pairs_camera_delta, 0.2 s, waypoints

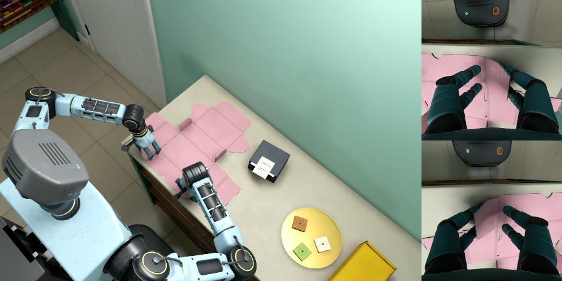R -78 186 1309, -13 35 93, -70 -69 16, 36, tips 18 -26 132, 19 26 131, -19 26 131, -19 -26 131. L -245 43 1384, 11 57 82, -70 -54 47, 36, tips 18 26 131, 19 -26 131, -19 -26 131, -19 26 131. Base. Camera 1270, 1 -46 -89

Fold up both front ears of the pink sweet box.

R: position x=-17 y=-17 z=+3 rotation rx=-5.1 ry=+5.1 rz=-2.7 grip=-1 thumb thumb_x=+0 thumb_y=+0 thumb_z=+0 index index_x=+0 index_y=+0 index_z=+0 middle middle_x=+0 middle_y=+0 middle_z=-1 ring ring_x=+0 ring_y=+0 ring_z=+0 | L: position x=+18 y=+12 z=-12 rotation rx=+5.9 ry=-4.7 rz=+2.5 grip=+1 index index_x=+0 index_y=+0 index_z=+0 middle middle_x=+0 middle_y=+0 middle_z=+0 ring ring_x=+0 ring_y=+0 ring_z=+0 | base forward=+0 left=+0 turn_left=+0.0
